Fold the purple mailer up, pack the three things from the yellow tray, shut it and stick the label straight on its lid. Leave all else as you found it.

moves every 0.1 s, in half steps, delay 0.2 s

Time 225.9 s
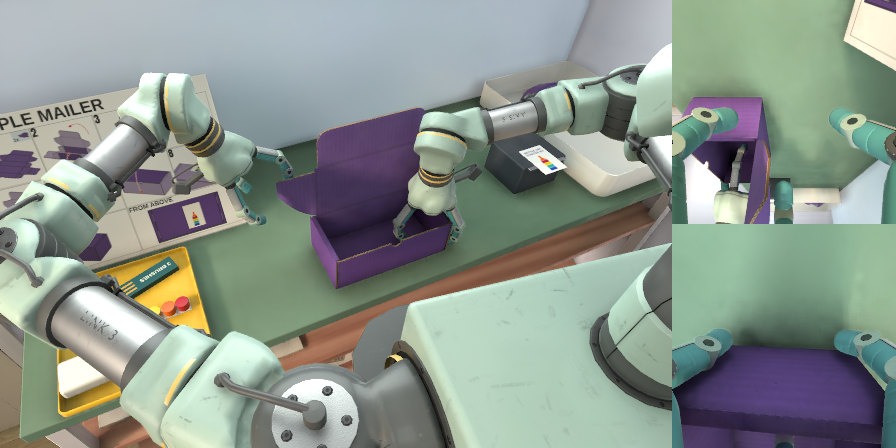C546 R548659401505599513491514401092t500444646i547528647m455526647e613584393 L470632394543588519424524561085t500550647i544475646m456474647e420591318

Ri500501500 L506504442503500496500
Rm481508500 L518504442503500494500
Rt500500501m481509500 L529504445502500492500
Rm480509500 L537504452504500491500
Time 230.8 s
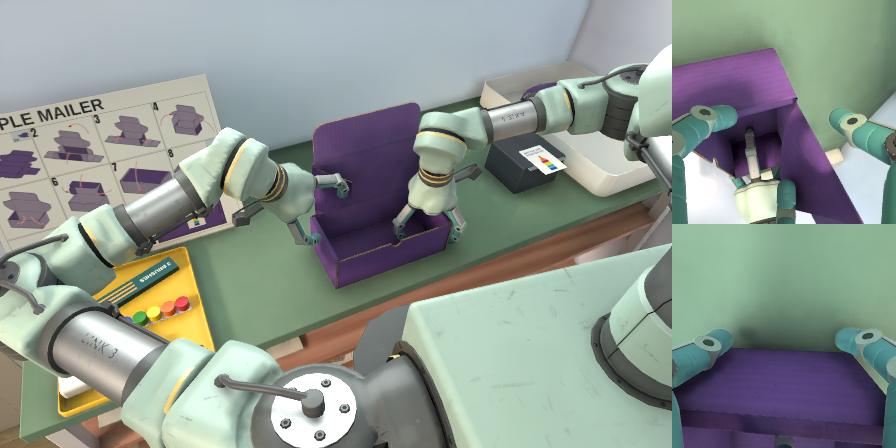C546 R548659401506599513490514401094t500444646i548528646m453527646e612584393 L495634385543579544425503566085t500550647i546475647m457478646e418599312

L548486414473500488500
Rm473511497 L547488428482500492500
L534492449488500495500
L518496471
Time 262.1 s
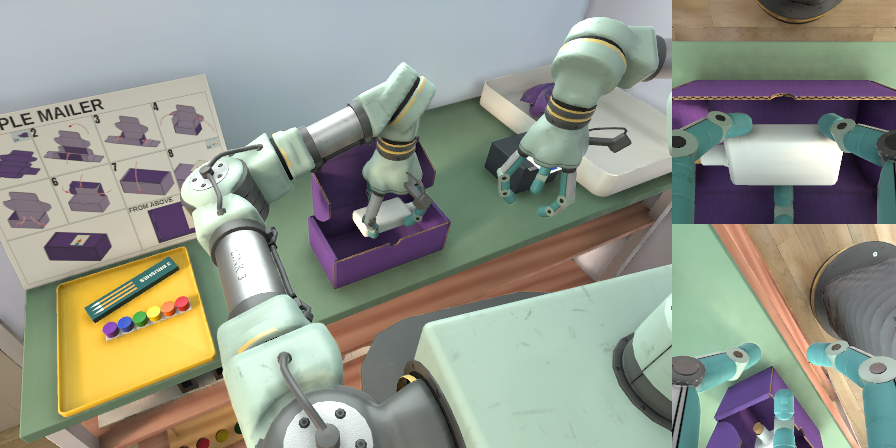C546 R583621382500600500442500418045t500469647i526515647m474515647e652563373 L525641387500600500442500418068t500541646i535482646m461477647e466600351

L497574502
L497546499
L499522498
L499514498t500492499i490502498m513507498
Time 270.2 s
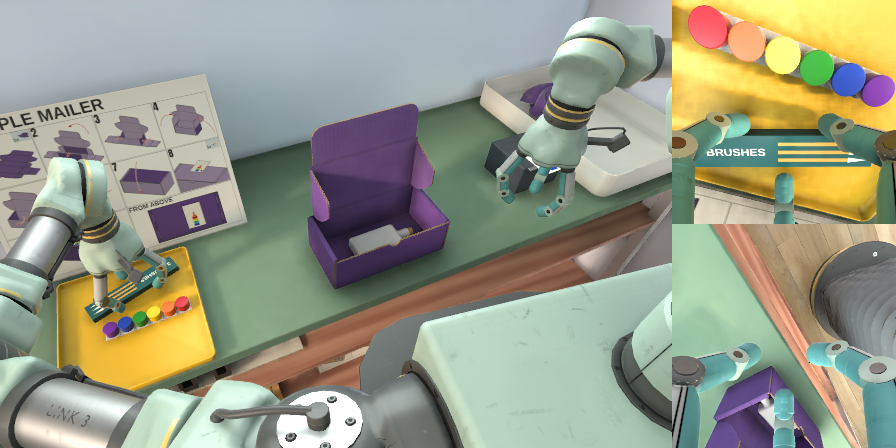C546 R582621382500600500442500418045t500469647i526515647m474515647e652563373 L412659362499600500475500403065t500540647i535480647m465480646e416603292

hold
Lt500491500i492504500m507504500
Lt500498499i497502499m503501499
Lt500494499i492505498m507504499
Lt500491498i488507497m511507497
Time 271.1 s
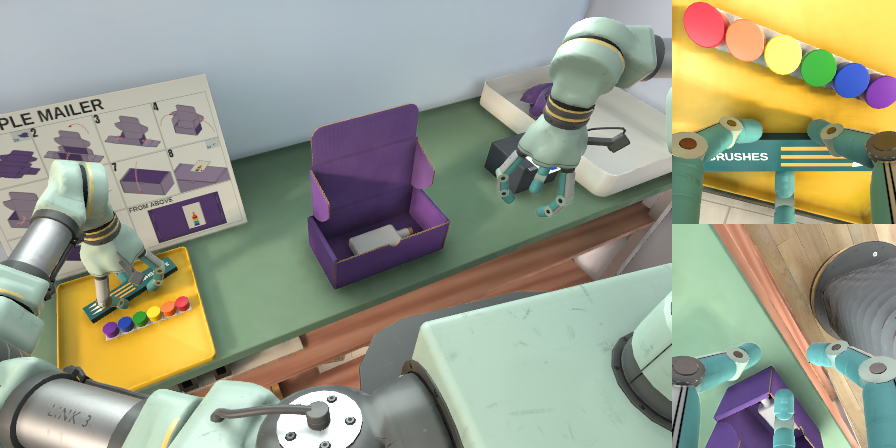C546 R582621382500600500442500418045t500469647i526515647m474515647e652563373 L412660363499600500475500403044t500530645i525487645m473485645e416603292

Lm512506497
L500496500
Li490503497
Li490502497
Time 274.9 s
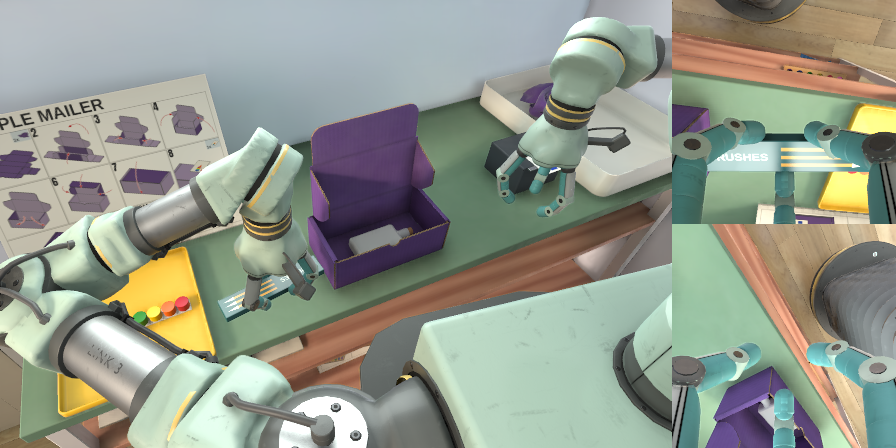C546 R583621382500600500442500418045t500469647i526515647m474515647e652563373 L485634346496600505454503411041t500528645i524487645m473485646e428599321

L614504549503510501500i493504498m512505496
L613504552503512501500
L613504552503512501500
L611504553503510501500m511506496
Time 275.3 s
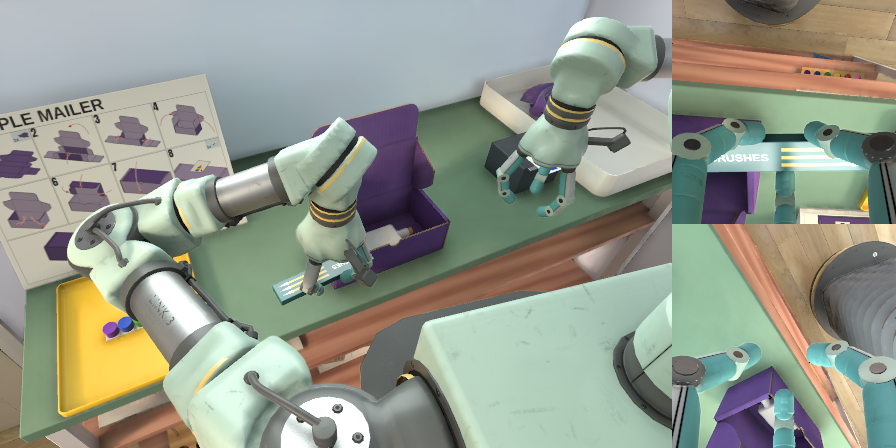C546 R583621382500600500442500418045t500469647i526515647m474515647e652563373 L502635353495600506449503414041t500528645i523487645m472485647e441599335

L601504563503510501500i491502497
L584504577504508500500
L551502595
L518500607
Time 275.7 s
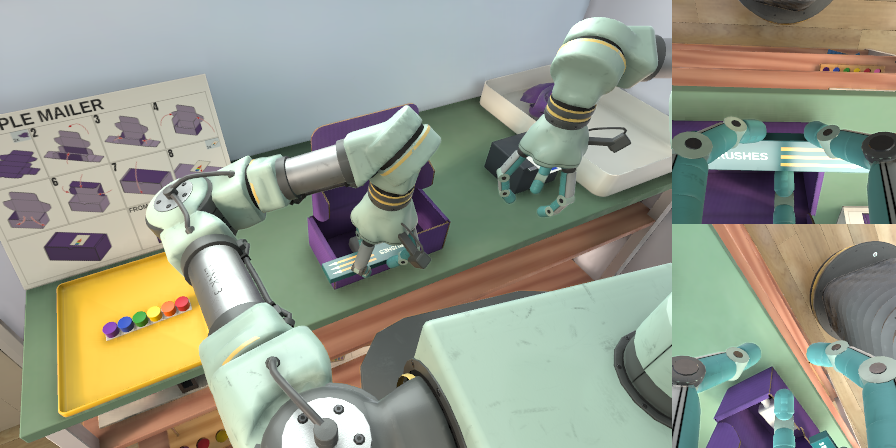C546 R583621382500600500442500418045t500469647i526515647m474515647e652563373 L521636362495600508444503417041t500528645i524488645m473485646e459600347

L494498601502502499500m510507496
L486498581
L489496550
Li492501497
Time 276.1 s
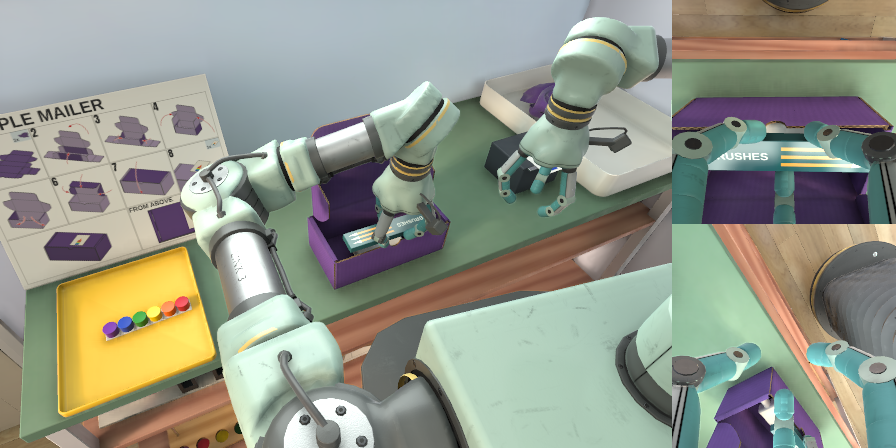C546 R583621382500600500442500418045t500469647i526515647m474515647e652563373 L527637379495599509442504418041t500528645i524488645m473485646e466598352

hold
hold
Li493503498m512505497
hold
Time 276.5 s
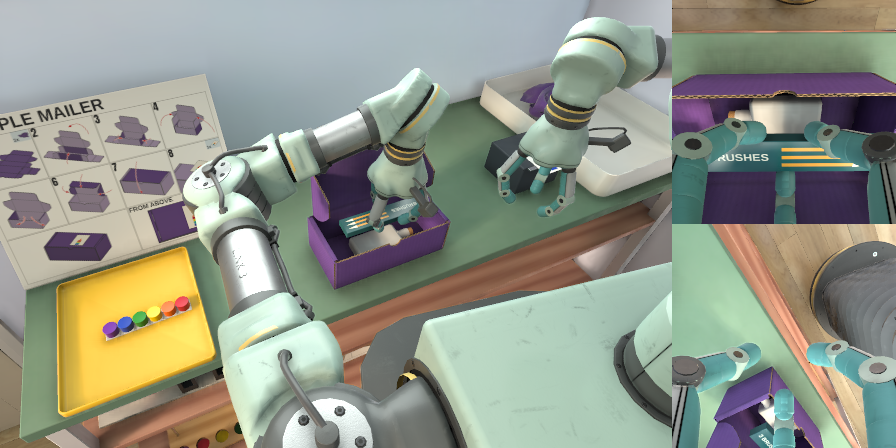C546 R583621382500600500442500418045t500469647i526515647m474515647e652563373 L526637386495599509442504419041t500528645i523488645m472485646e467597352

hold
Lm511506496
L496498497
hold
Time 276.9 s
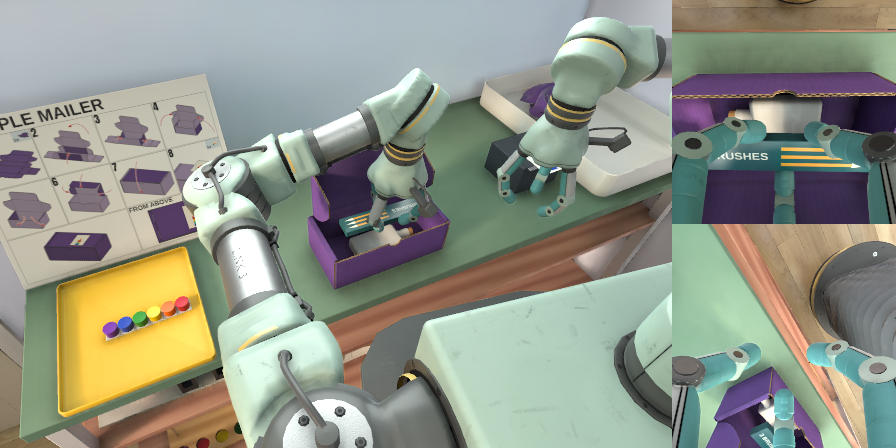C546 R583621382500600500442500418045t500469647i526515647m474515647e652563373 L526637386495599509442505419041t500528645i524488645m473485647e467597352

Li491502497
L498498497
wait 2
L496508505m510507496
L491522512500498500500i491501497
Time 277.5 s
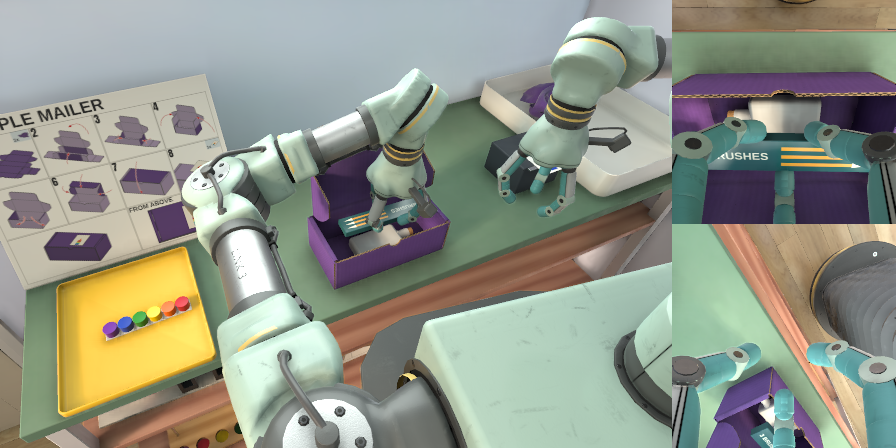C546 R583621382500600500442500418045t500469647i526515647m474515647e652563373 L525637386495599509442505419041t500528645i524488645m473485646e467597352

L490544515
L491558512
L492570507i493503498m512505496
L494570506
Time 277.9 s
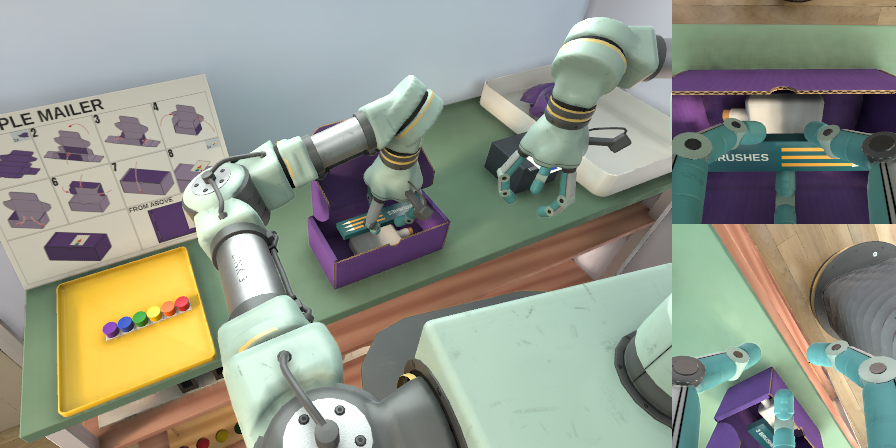C546 R583621382500600500442500418045t500469647i526515647m474515647e652563373 L524641388495599509442504418041t500528645i523488645m472486646e467599352

L497556502
L497536499m511506496
L499520498i492502497
L498514497t500496499i494502498m508505497
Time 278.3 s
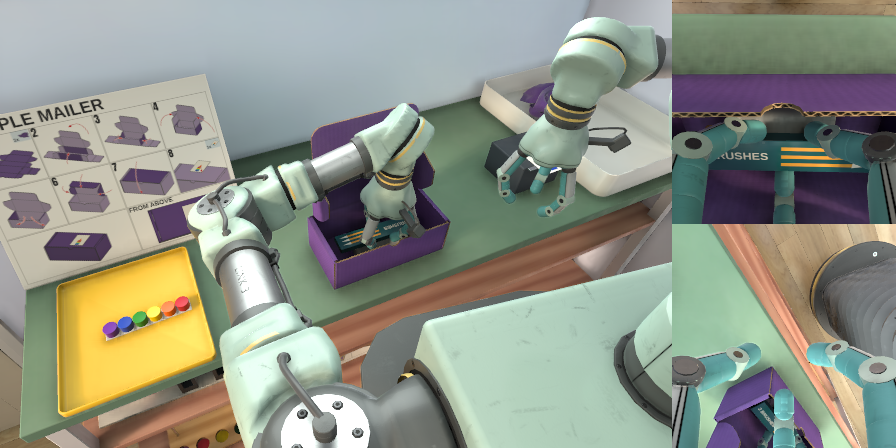C546 R583621382500600500442500418045t500469647i526515647m474515647e652563373 L524652389495599509442504418041t500528645i524488645m473485646e467607350

Lt500499499i498501499m503502499
Lt500501500i501500500m500499500
Lt500502500i502499500m499499500
L499506498t500504501i504498501m498499500
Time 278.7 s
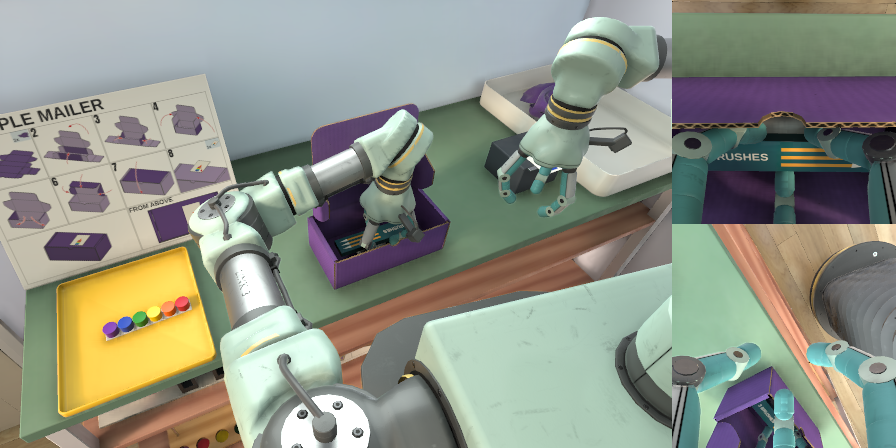C546 R583621381500600500442500418045t500469647i526515647m474515647e652563373 L524654389495599509442505418042t500528645i524488644m471484647e467609349

Lt500505501i505497501m497499500
Lt500506501
Li506497502m499499500
Lt500507502i506496502
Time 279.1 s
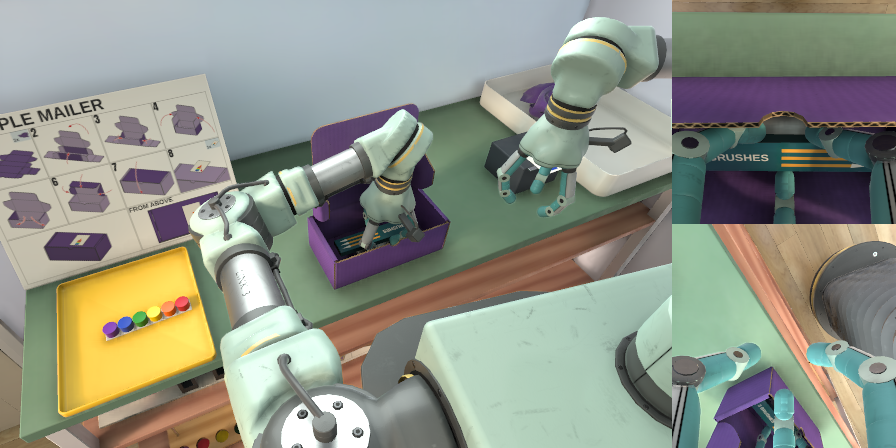C546 R583621382500600500442500418045t500469647i526515647m474515647e652563373 L524654389495599509442504418045t500529644i525488644m469483647e467609349

Lm501500500
Lt500507502i506496503
Li506496503
Li506496503
Lt500506502
Lt500505502i506495503
Li506495502
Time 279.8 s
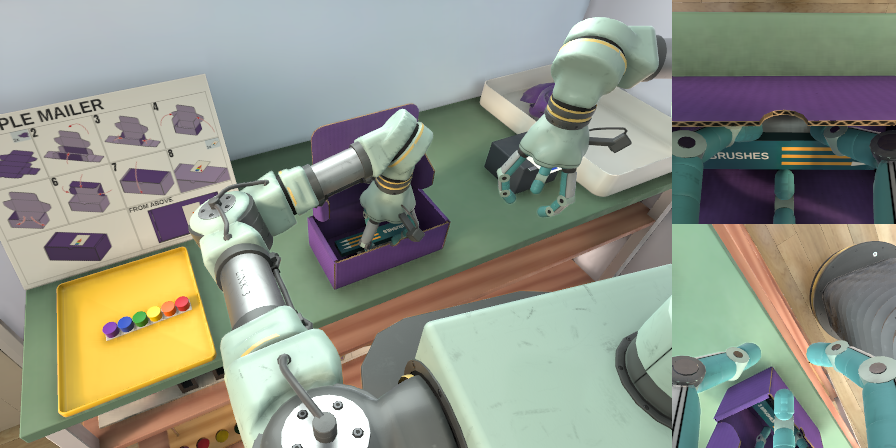C546 R583621382500600500442500418045t500469647i526515647m474515647e652563373 L524654389495599509442505418051t500534645i528487645m469483647e467609349

Lt500503501
Li506496502
hold
Lt500502501
Lt500501501
hold
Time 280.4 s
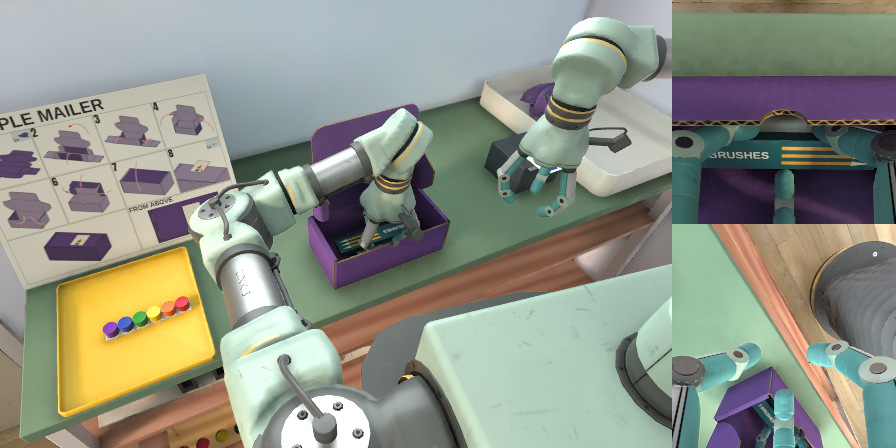C546 R583621382500600500442500418045t500469647i526515647m474515647e652563373 L524654389495599509442505418053t500535645i529485645m469483647e467609349

hold
Lt500501500
Li504498502
Lt500500499
Lt500499500
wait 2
L499482494t500499500i504498502
L501456493
L502432492t500499500
L505418488t500502501i499499500m501500500
L509416470t500498500i493502498m505503499
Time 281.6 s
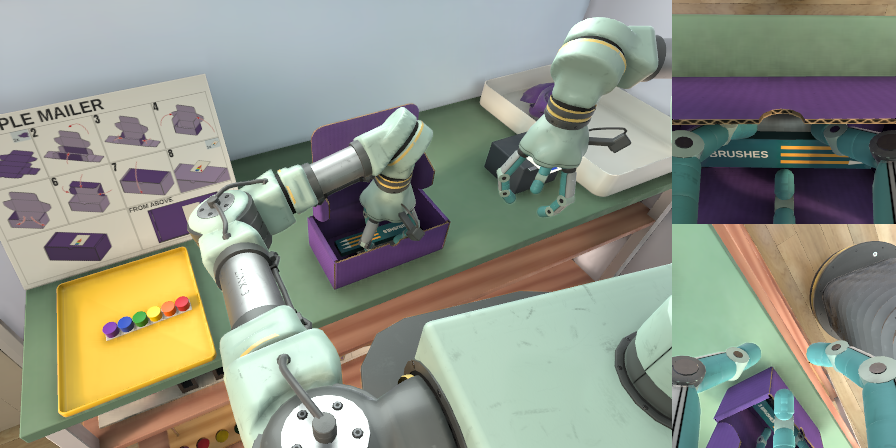C546 R583621382500600500442500418045t500469647i526515647m474515647e652563373 L524651389495599509443504418054t500534646i532483647m469483647e467605350

L517420447t500500501i497500500m502501500
L522440417t500497500i495502499m504502499
L521464394t500500501i501499500m499499500
L498484385
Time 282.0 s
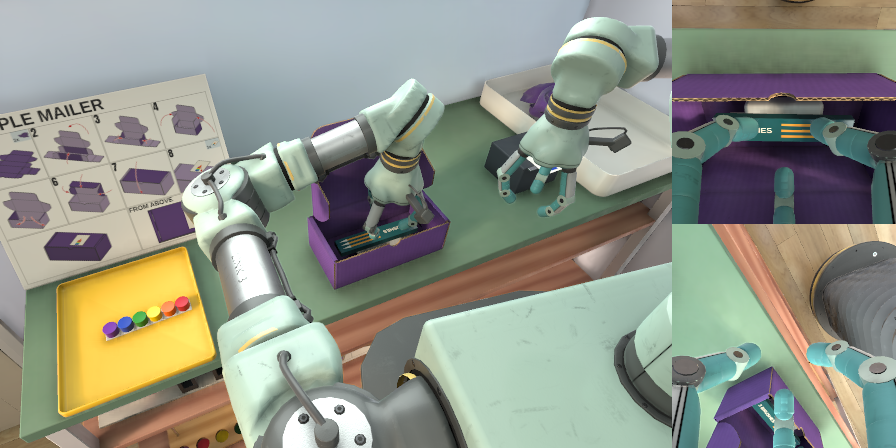C546 R583621382500600500442500418045t500469647i526515647m474515647e652563373 L525639385495599509442505418049t500533646i528484646m472484646e466598352

L464492390497500499500t500501500
L424496407496498497500e426522457
L398496424
L385498438496498497500
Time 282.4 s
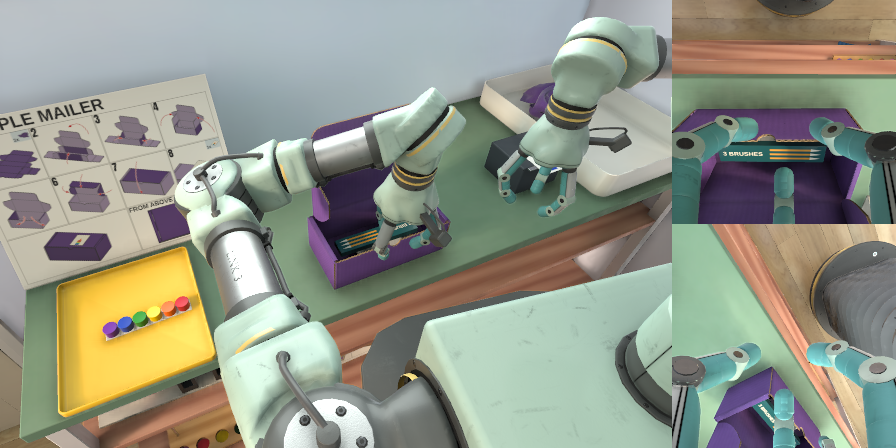C546 R583621382500600500442500418045t500469647i526515647m474515647e652563373 L525634366495599509442505418051t500533647i529483646m471483646e460598349

L381498442
L380498445496500500500
L380498448496500500500
L377498456496500500500
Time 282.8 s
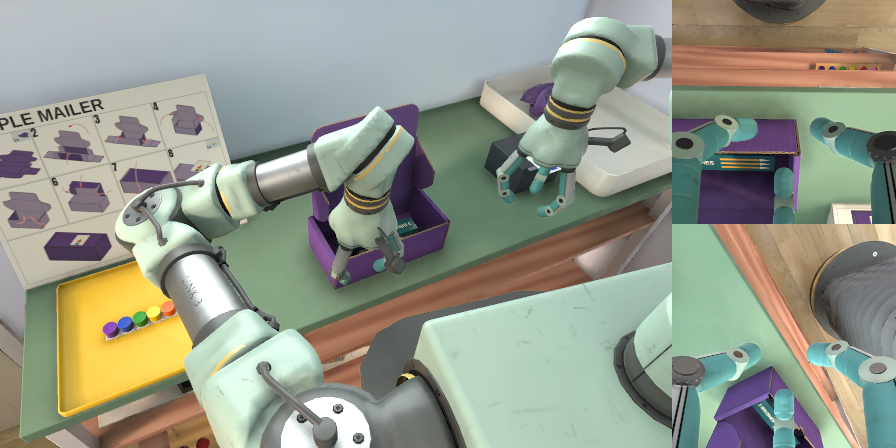C546 R583621382500600500442500418045t500469647i526515647m474515647e652563373 L509634356496600508443505418051t500533647i529483646m471483646e447600339

L375502464495500498500
L374504474
L372506484
L372508491497498499500
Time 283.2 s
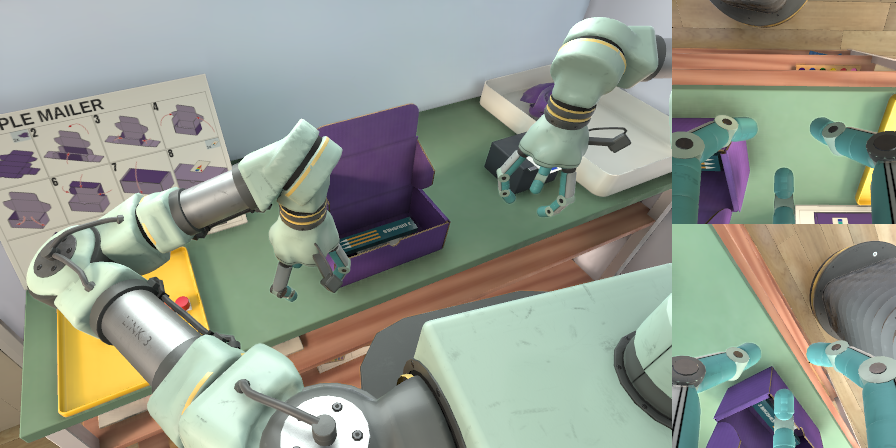C546 R583621382500600500442500418045t500469647i526515647m474515647e652563373 L488634349497600506443503418051t500533647i529483646m471483646e429599321

L372508496497498499500
L373508497497498499500
L373508497497500499500
L371508498497500499500
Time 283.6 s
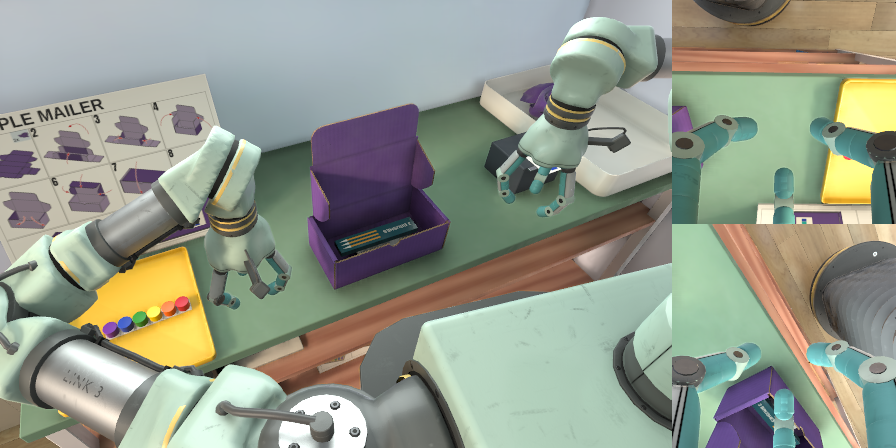C546 R583621382500600500442500418045t500469647i526515647m474515647e652563373 L467636347498600504444502417051t500533647i529483646m471483646e418598301

L371508498
L371508498497500499500
L375508498
L392506498498498501500
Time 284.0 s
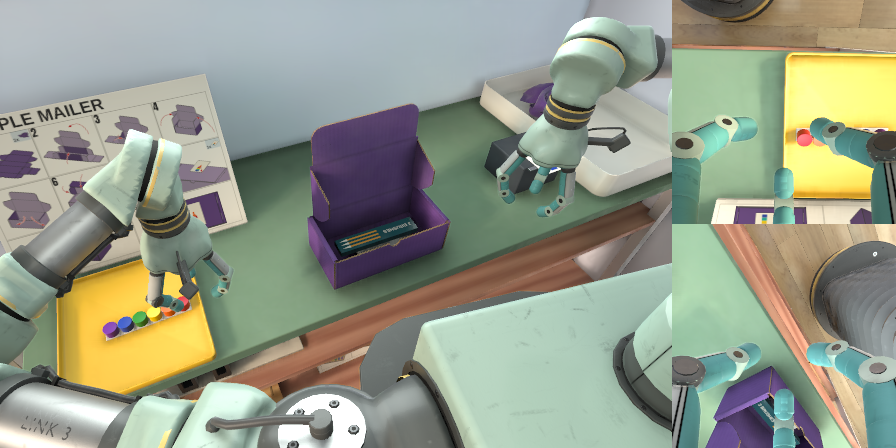C546 R582621382500600500442500418045t500469647i526515647m474515647e652563373 L443638347499600502444501417051t500533647i529483646m471483646e412594283

L412504498498498501500
L446502498
hold
hold
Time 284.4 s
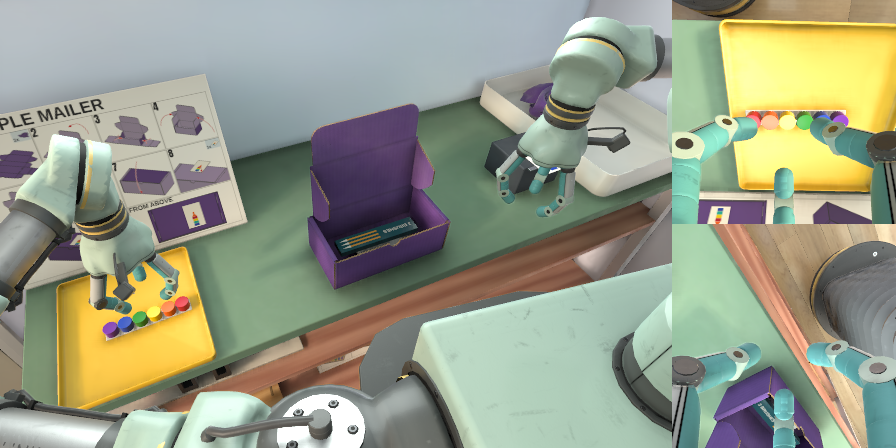C546 R582621381500600500442500418045t500469647i526515647m474515647e652563373 L426639347500600500444500417051t500533647i529483646m471483646e412593278

hold
hold
hold
hold
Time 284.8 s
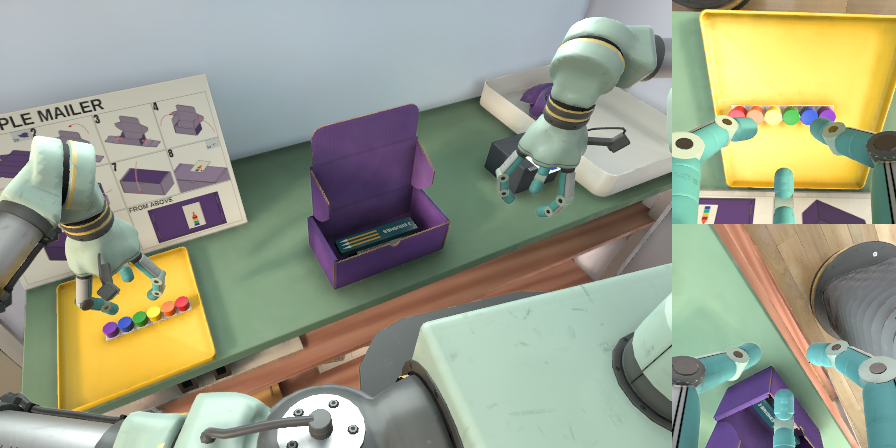C546 R582621382500600500442500418045t500469647i526515647m474515647e652563373 L423640347500600500444500417051t500533647i529483646m471483646e412592278

L505496502
hold
hold
hold
hold
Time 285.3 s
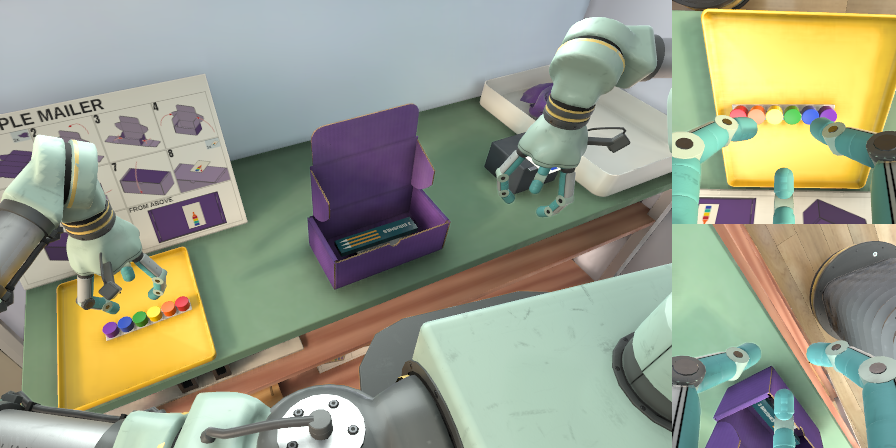C546 R582621382500600500442500418045t500469647i526515647m474515647e652563373 L423640347500600500444500417051t500533647i529483646m471483646e412592278

L502514499t500501500
L502534499
L502562499
L502578499
L502578499
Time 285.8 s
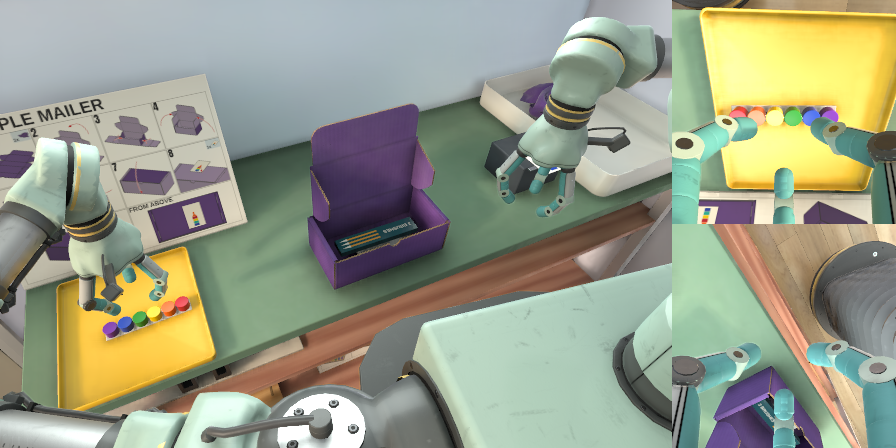C546 R582621381500600500442500418045t500469647i526515647m474515647e652563373 L423643347500600500444500417051t500534647i529483646m471483646e412594278

L501566497
L501544497
L501526497
L502516499
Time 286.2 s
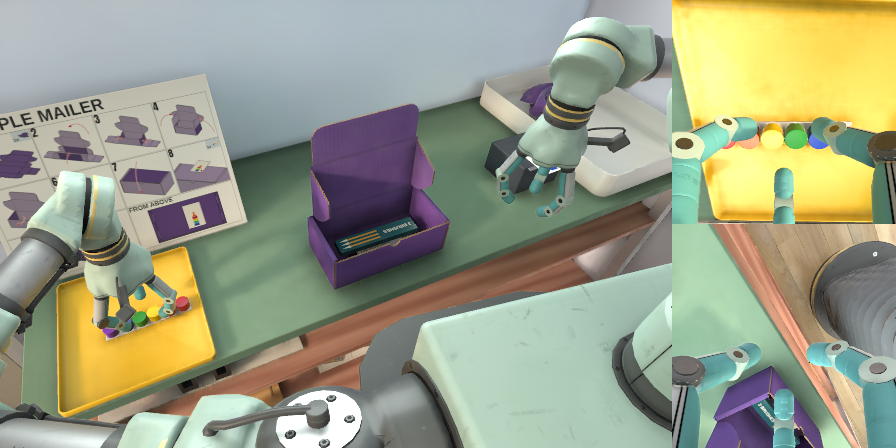C546 R582621382500600500442500418045t500469647i526515647m474515647e652563373 L423655347500600500444500417052t500534647i529483646m471483646e412598277

L502510499
L502508499
hold
hold
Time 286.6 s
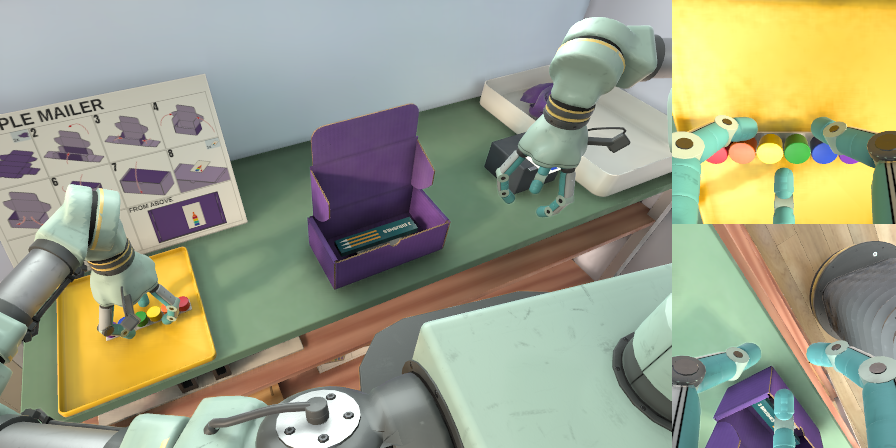C546 R582621381500600500442500418045t500469647i526515647m474515647e652563373 L423659347500600500444500417052t500534647i529483646m471483646e412600277

Lt500496500i497502500m503502500
Lt500492500i494504500m506504500
L502496499t500496499i495503499m504503499
Lt500498500i498501500m502501500
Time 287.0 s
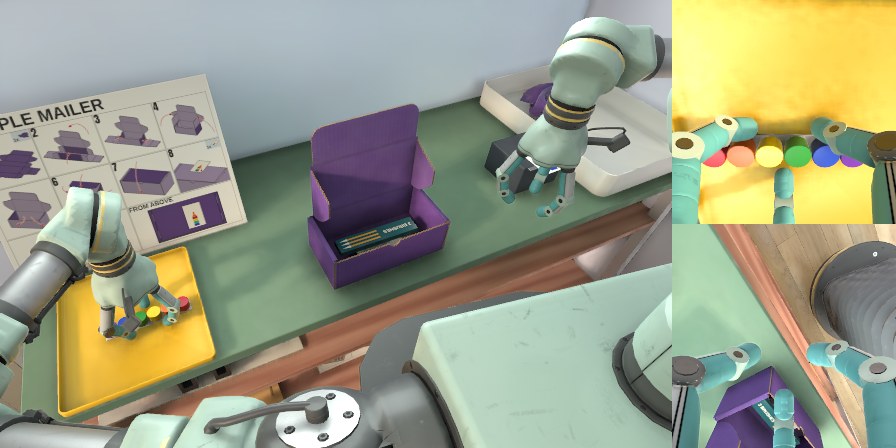C546 R582621382500600500442500418045t500469647i526515647m474515647e652563373 L423660347500600500444500417050t500533647i529483646m471483646e413600277

Lt500496500i496502500m503502500
Li497502501m503501501
Lt500496500i496502500m503502500
Lt500498499m503501499
